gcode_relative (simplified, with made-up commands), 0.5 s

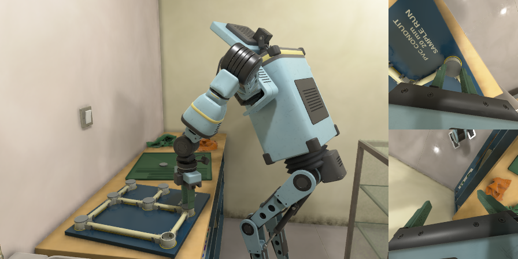R 323 -299 1006, 0 0 -100, 27 96 0, 110. L 75 613 781, -1 1 -100, -93 37 1, 33. Base. Camera -507 1275 1249, 62 -75 -23, -77 -64 -2

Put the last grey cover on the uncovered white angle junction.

T2 G91 G1 X0.5 Y0.2 Z3.8 A0.0 B0.0 C0.0 S51.6
